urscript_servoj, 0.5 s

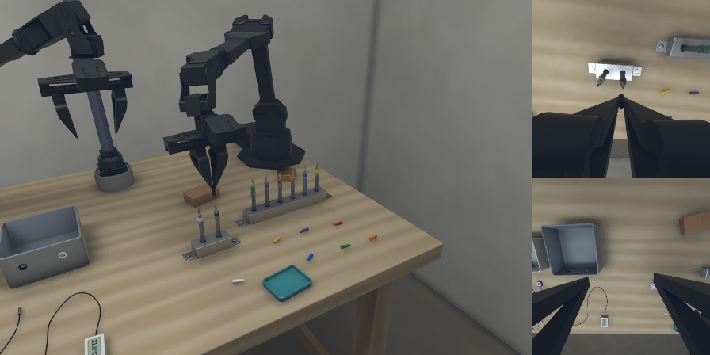R joints 63 37 28 0 117 61, 287 -32 252, -2 -4 -100, -3 100 -4, 66. L joints 44 23 72 -5 80 45, 421 141 152, 12 0 -99, 0 100 0, 5. Camera 1043 -71 487, -79 42 -45, 48 88 -3
servoj([1.0912, 0.6483, 0.4948, 0.0022, 2.0403, 1.0666]) # right
rq_move(0) # right
servoj([0.7746, 0.3994, 1.2607, -0.0854, 1.3933, 0.7877]) # left
rq_move(237) # left

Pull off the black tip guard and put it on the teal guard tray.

servoj([0.7746, 0.3958, 1.2399, -0.0846, 1.4170, 0.7837]) # left
rq_move(252) # left
